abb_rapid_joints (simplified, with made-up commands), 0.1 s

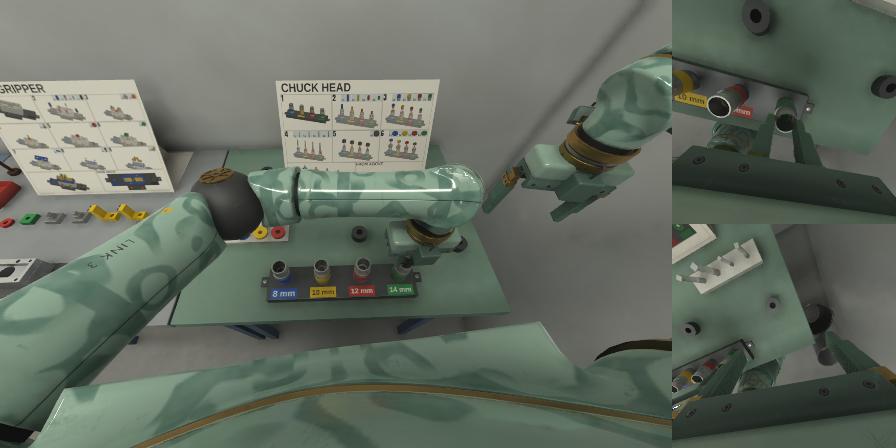R joints 112 88 -101 131 -125 115 -158, 322 -378 216, 0 -1 -100, -28 -96 1, 110. L joints 76 -20 -90 82 110 -116 136, 295 -178 110, 1 0 -100, -5 -100 0, 26. Torso joints 379. Base. Camera 121 -9 543, 54 -7 -84, -12 -99 0
T_ROB_R: MoveAbsJ [111.7,87.6,-101.4,131.3,-124.9,115.0,-158.0], v10, fine, tool0;
T_ROB_R: g_MoveTo 110.0;
T_ROB_L: MoveAbsJ [76.1,-19.5,-89.6,82.0,109.6,-115.8,136.5], v10, fine, tool0;
T_ROB_L: g_MoveTo 25.8;
Set_torso [379.2];
Set_base [0.0,0.0,0.0];

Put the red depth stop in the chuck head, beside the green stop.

T_ROB_R: MoveAbsJ [111.6,87.5,-101.5,131.3,-124.9,114.9,-157.9], v10, fine, tool0;
T_ROB_L: MoveAbsJ [77.7,-14.6,-88.5,86.9,111.7,-116.9,136.8], v200, fine, tool0;
T_ROB_L: g_MoveTo 28.8;
